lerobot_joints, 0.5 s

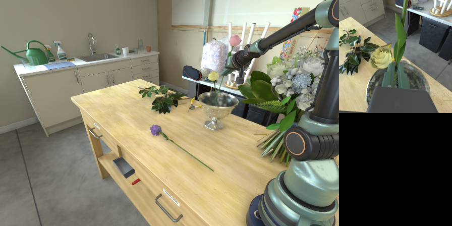R joints 39 1 116 8 12, 422 -341 308, 64 -52 -56, -71 -69 -17, 4. Camera 45 397 532, 62 -61 -49, -70 -72 0
{"j1.pos": 39.0, "j2.pos": 1.1, "j3.pos": 115.5, "j4.pos": 7.6, "j5.pos": 12.1, "grip.pos": 5}

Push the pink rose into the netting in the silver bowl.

{"j1.pos": 38.5, "j2.pos": 3.1, "j3.pos": 118.2, "j4.pos": 2.8, "j5.pos": 12.1, "grip.pos": 7}
